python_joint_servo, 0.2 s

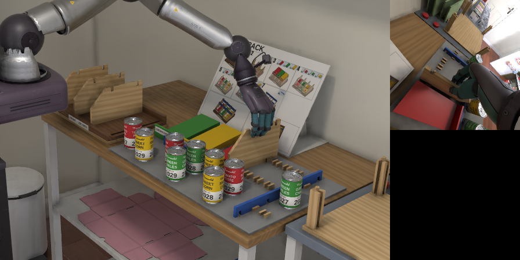R joints 0 73 -52 68 31 41 50, 602 -338 940, -1 12 -99, 4 -99 -12, 3, tips 15 38 125, 21 56 124, 4 56 123, -13 56 122, -27 67 109. Torso joints 795. Base. Camera -618 -1530 1662, 59 71 -39, 78 -63 4
arm.servo_j([-0.004, 1.271, -0.900, 1.182, 0.542, 0.722, 0.874])
arm.gripper.move(0.003)
arm.move_thumb(0.015, 0.038, 0.125)
arm.move_index(0.021, 0.056, 0.124)
arm.move_middle(0.004, 0.056, 0.123)
arm.move_ring(-0.013, 0.056, 0.122)
arm.move_little(-0.027, 0.067, 0.109)
torso.move(0.795)
base.move(0.000, 0.000, 0.000)

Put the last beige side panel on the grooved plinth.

arm.servo_j([-0.007, 1.256, -0.905, 1.185, 0.537, 0.733, 0.872])
arm.gripper.move(0.000)
arm.move_thumb(0.016, 0.056, 0.119)
arm.move_index(0.021, 0.047, 0.121)
arm.move_middle(0.005, 0.049, 0.119)
arm.move_ring(-0.013, 0.054, 0.122)
arm.move_little(-0.028, 0.067, 0.109)
